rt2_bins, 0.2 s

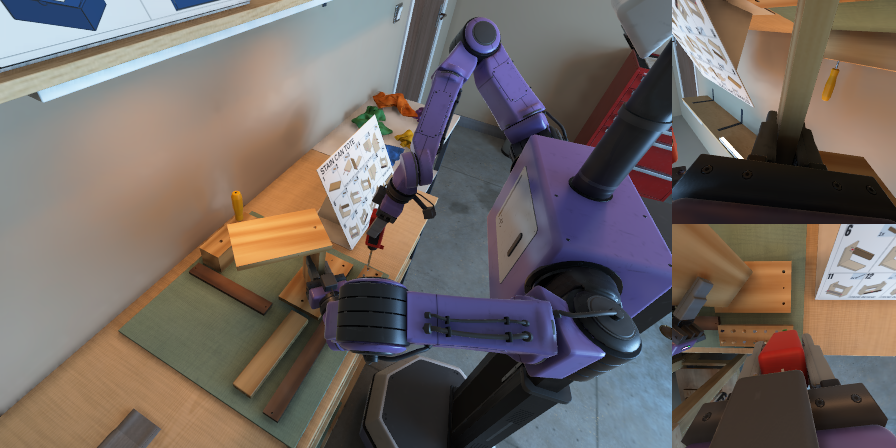R 393 -102 229, 28 -1 -96, -3 -100 0, 46. L 517 20 167, 60 -80 0, 80 60 0, 20. Base. Camera 364 580 874, 14 -70 -70, -96 -28 9

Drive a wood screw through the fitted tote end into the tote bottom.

0 128 128 136 128 128 128 157 128 128 128 128 128 128 251 128 128 128
